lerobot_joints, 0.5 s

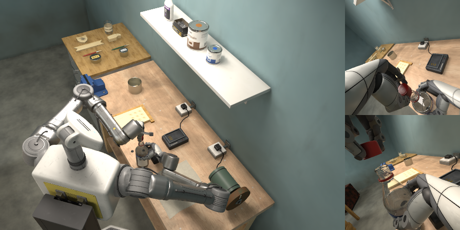R joints 20 64 -66 124 0 -12 114, 455 -109 130, -14 81 -57, 98 17 0, 60, tips 13 14 134, 25 90 135, 7 91 135, -11 89 131. L joints 88 17 -81 128 59 -115 138, 455 -106 284, 1 0 -100, -97 -25 -1, 25, tips 15 -29 134, 26 -71 135, 6 -71 135, -11 -47 60. Torso joints 884. Camera -466 -483 1566, 65 14 -74, 25 -97 3
{"right_j1.pos": 20.1, "right_j2.pos": 64.1, "right_j3.pos": -66.2, "right_j4.pos": 123.5, "right_j5.pos": -0.3, "right_j6.pos": -11.7, "right_j7.pos": 114.1, "right_grip.pos": 58, "right_thumb_x.pos": 12.6, "right_thumb_y.pos": 14.0, "right_thumb_z.pos": 133.8, "right_index_x.pos": 25.2, "right_index_y.pos": 89.6, "right_index_z.pos": 135.4, "right_middle_x.pos": 7.0, "right_middle_y.pos": 90.5, "right_middle_z.pos": 135.1, "right_ring_x.pos": -10.9, "right_ring_y.pos": 89.3, "right_ring_z.pos": 131.5, "left_j1.pos": 87.5, "left_j2.pos": 16.7, "left_j3.pos": -80.5, "left_j4.pos": 127.8, "left_j5.pos": 59.0, "left_j6.pos": -114.6, "left_j7.pos": 138.0, "left_grip.pos": 25, "left_thumb_x.pos": 15.0, "left_thumb_y.pos": -28.9, "left_thumb_z.pos": 133.8, "left_index_x.pos": 26.0, "left_index_y.pos": -70.7, "left_index_z.pos": 135.2, "left_middle_x.pos": 5.8, "left_middle_y.pos": -70.5, "left_middle_z.pos": 134.6, "left_ring_x.pos": -10.9, "left_ring_y.pos": -46.8, "left_ring_z.pos": 60.3, "t1.pos": 883.9}

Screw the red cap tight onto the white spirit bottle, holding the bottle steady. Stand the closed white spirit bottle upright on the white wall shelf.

{"right_j1.pos": 19.5, "right_j2.pos": 63.6, "right_j3.pos": -66.2, "right_j4.pos": 122.4, "right_j5.pos": -0.5, "right_j6.pos": -11.2, "right_j7.pos": 113.7, "right_grip.pos": 43, "right_thumb_x.pos": 12.6, "right_thumb_y.pos": 44.9, "right_thumb_z.pos": 127.0, "right_index_x.pos": 23.7, "right_index_y.pos": 71.9, "right_index_z.pos": 133.5, "right_middle_x.pos": 6.4, "right_middle_y.pos": 80.7, "right_middle_z.pos": 133.2, "right_ring_x.pos": -11.1, "right_ring_y.pos": 83.4, "right_ring_z.pos": 131.2, "left_j1.pos": 87.7, "left_j2.pos": 16.1, "left_j3.pos": -82.1, "left_j4.pos": 127.1, "left_j5.pos": 58.7, "left_j6.pos": -113.4, "left_j7.pos": 138.7, "left_grip.pos": 11, "left_thumb_x.pos": 16.0, "left_thumb_y.pos": -58.9, "left_thumb_z.pos": 122.8, "left_index_x.pos": 23.4, "left_index_y.pos": -54.0, "left_index_z.pos": 129.4, "left_middle_x.pos": 5.7, "left_middle_y.pos": -56.7, "left_middle_z.pos": 128.7, "left_ring_x.pos": -10.9, "left_ring_y.pos": -46.9, "left_ring_z.pos": 60.3, "t1.pos": 886.5}
